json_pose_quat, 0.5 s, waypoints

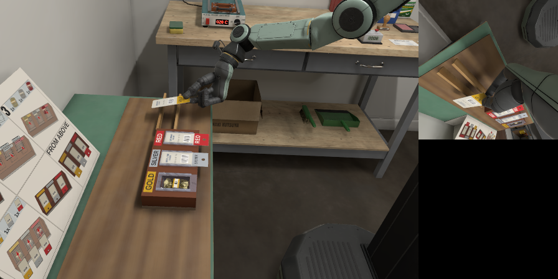R 714 -184 88, 84 50 -20, -31 14 -94, 0, tips 20 49 149, 22 64 150, 8 53 82, -13 50 73. Base. Camera 635 721 613, 0 -80 -61, -100 -4 5
{"arm": {"position": [0.714, -0.184, 0.088], "rotation": [0.588, -0.611, 0.475, -0.233], "gripper": 0.000, "thumb": [0.020, 0.049, 0.149], "index": [0.022, 0.064, 0.150], "middle": [0.008, 0.053, 0.082], "ring": [-0.013, 0.050, 0.073]}, "base": [0.000, 0.000, 0.000]}

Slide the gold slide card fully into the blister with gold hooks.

{"arm": {"position": [0.713, -0.184, 0.088], "rotation": [0.586, -0.612, 0.477, -0.233], "thumb": [0.021, 0.053, 0.148], "index": [0.023, 0.061, 0.149], "middle": [0.008, 0.053, 0.081]}}
